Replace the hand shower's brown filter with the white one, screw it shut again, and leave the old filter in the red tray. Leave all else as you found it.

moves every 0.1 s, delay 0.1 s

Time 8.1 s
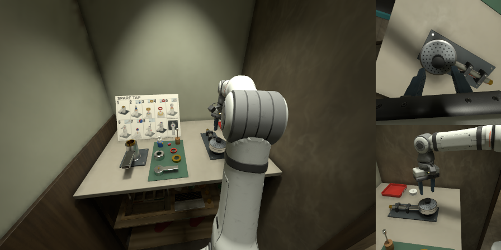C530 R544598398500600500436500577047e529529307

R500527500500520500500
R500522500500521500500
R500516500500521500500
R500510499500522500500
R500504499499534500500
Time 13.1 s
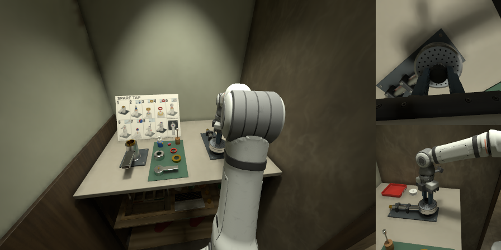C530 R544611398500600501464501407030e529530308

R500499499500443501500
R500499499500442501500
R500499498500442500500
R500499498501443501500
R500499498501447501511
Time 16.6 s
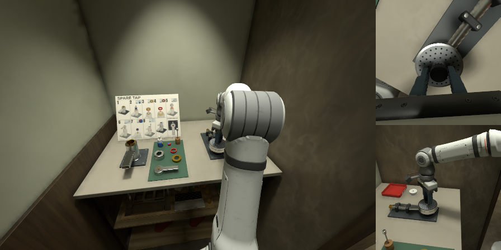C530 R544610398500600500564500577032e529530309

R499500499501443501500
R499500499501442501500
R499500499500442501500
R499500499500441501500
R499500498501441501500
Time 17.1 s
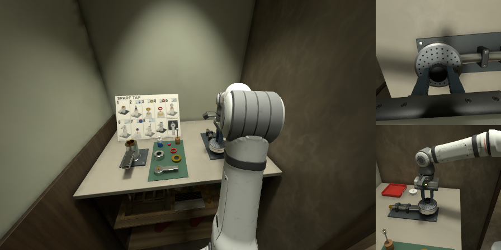C530 R544610398501600500476500597031e529530309

R499500498501441501500
R499500498500441501500
R499500498500441501500
R500500498500441502500
R500500498500442502500
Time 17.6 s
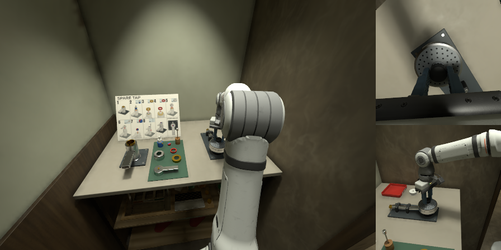C530 R544610398501600501404501528031e529530308

R500500497500442502500
R500500498500441501500
R500500498500441501500
R501500498500441501500
R501500498500441501500
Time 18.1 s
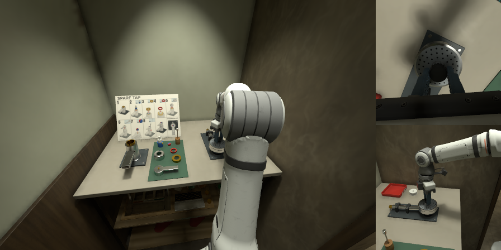C530 R544610398501600501428501431031e529530308

R501500498500442501500
R501500498500442501500
R501500498500441501500
R501500498500441501500
R501500499500441501500
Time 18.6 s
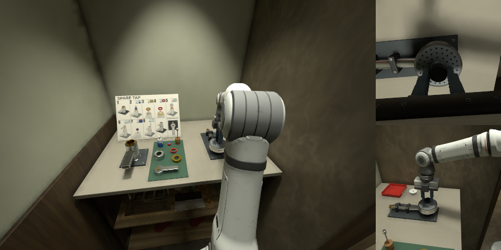C530 R544610398500600500523500403031e529530308

R501500499500441501500
R501500499501445501500
R501500499501465500500
R501500499501486500500
hold
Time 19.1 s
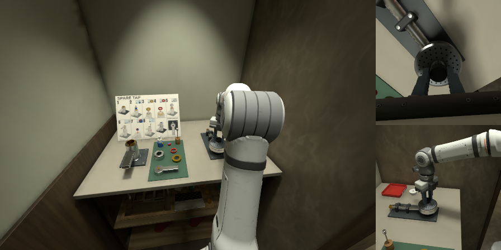C530 R544610398500600500591500459030e529530309

hold
R501500499500504501510
R501500499500511500500
R501500499500529500500
R501500499500547500500
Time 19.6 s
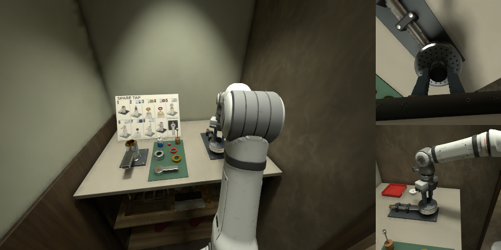C530 R544610398500600500590500456030e529530308

R500499500499556500500
R499499500499557499500
R500500500499558499500
R500500500500558499500
R500500500500558499500
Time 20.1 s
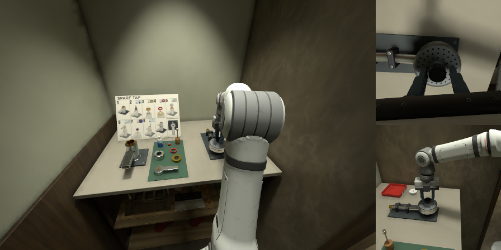C530 R544610398500600500517500401040e529530308

R500500500499558500500
R500500500499558500500
R500500500499558499500
R500499500499558499500
R500500500500558499500
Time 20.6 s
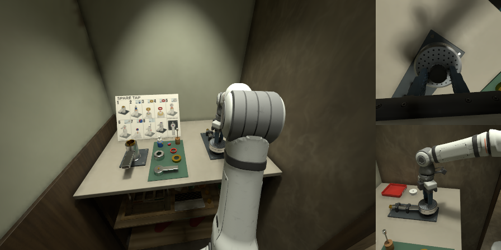C530 R544610398500600500423500436040e529530308

R500500500500558499500
R500500500499557499500
R500500500499557500500
R500500500500558500500
R500499500500558499500
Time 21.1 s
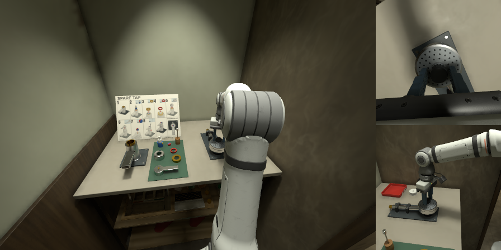C530 R544610398500600500406500534040e529530308

R500499500499558499500
R500500500499558500500
R500500500500558500500
R500500500500558499500
R500500500499558499500
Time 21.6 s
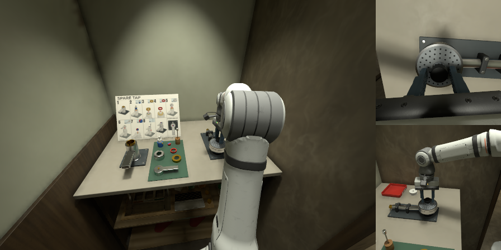C530 R544610398500600500483500598040e529530308

R500500500499558499500
R500500500500553499460
R500500500500531500500
R500499499500503500500
R500499499500474500500
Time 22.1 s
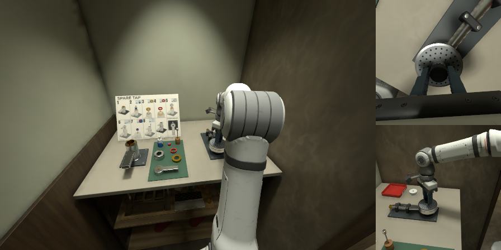C530 R544610398500600500566500575031e529530309

R500499499500453501500
R500499499500443501500
R500499499501441501500
R500499499501441501500
R500499499501441501500
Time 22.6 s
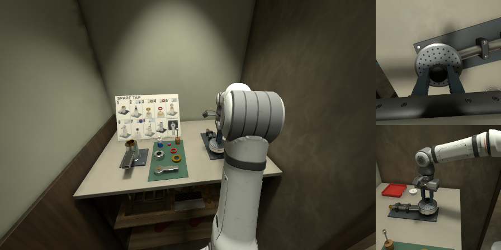C530 R544610398500600500496500600031e529530308

R500499498501441501500
R500499498501441501500
R500499498500442501500
R500499498500442501500
R500499498500441501500
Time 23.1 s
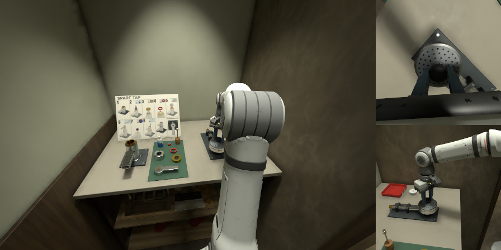C530 R544610398501600500412501547031e529530308

R500499498500441502500
R500499498500441502500
R500499498500441502500
R500499498500441502500
R500499498500442502500
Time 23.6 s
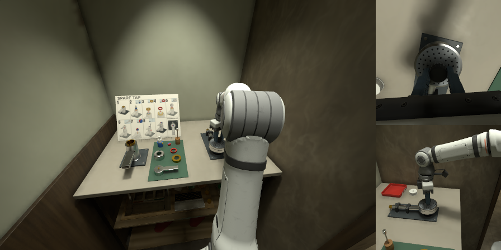C530 R544610398501600501415501447031e529530308

R500499498500442501500
R501499498500441501500
R501499498500441501500
R501499498500441501500
R501499498500441501500
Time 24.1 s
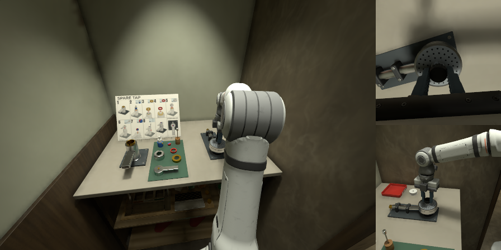C530 R544610398500600500503500400031e529530308

R501499499500441501500
R501499499501441501500
R501499499501446501510
R500499499501469501500
R500499499500496500500
